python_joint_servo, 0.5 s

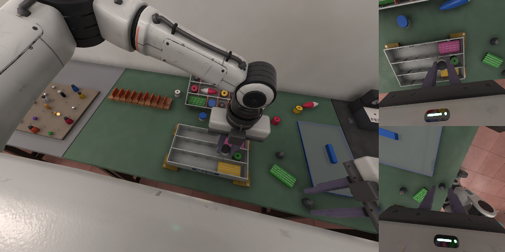R joints 97 93 -113 138 -92 73 -55, 263 -300 36, -3 21 -98, -99 -15 0, 41. L joints 100 3 -107 100 97 -72 94, 354 -51 50, 0 0 -100, 0 -100 0, 28. Torso joints 328. Base. Camera 138 15 484, 54 12 -84, 22 -98 0
right.servo_j([1.695, 1.626, -1.966, 2.411, -1.606, 1.271, -0.960])
right.gripper.move(0.041)
left.servo_j([1.737, 0.047, -1.869, 1.741, 1.692, -1.257, 1.647])
left.gripper.move(0.028)
torso.move(0.328)
base.move(0.000, 0.000, 0.000)

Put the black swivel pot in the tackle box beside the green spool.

right.servo_j([1.645, 1.609, -2.002, 2.394, -1.666, 1.203, -0.946])
left.servo_j([1.682, 0.031, -1.911, 1.721, 1.636, -1.219, 1.655])
left.gripper.move(0.027)
